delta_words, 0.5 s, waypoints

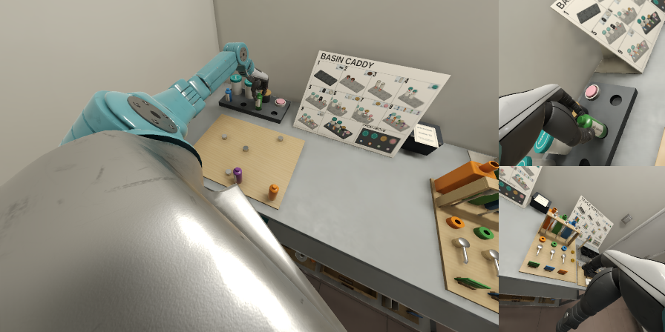R 547 277 -173, 0 100 0, 83 0 56, 96, tips 15 -12 123, 21 106 124, 4 106 125. L 45 447 697, 0 100 1, -78 1 -63, 13, tips 15 -27 124, 15 -67 126, 7 -44 63. Base. Camera 538, 0 82 57, 100 0 0

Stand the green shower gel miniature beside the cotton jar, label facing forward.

R right 0 L down 12 close 13t500490498i501510498m500500500 B500500500
